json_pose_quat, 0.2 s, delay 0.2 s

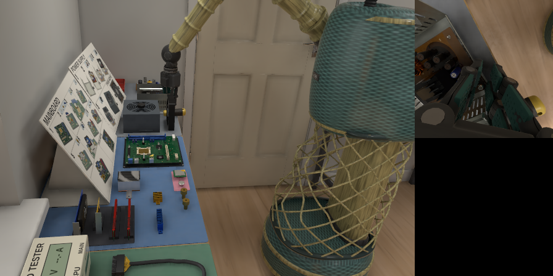R 789 -223 28, 0 0 -100, -76 65 0, 17. Base. Camera 808 1332 638, -12 -88 -45, -99 10 7
{"arm": {"position": [0.789, -0.223, 0.028], "rotation": [0.000, -0.416, 0.909, -0.001], "gripper": 0.017}, "base": [0.000, 0.000, 0.000]}

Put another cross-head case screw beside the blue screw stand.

{"arm": {"position": [0.789, -0.223, 0.029], "gripper": 0.000}}
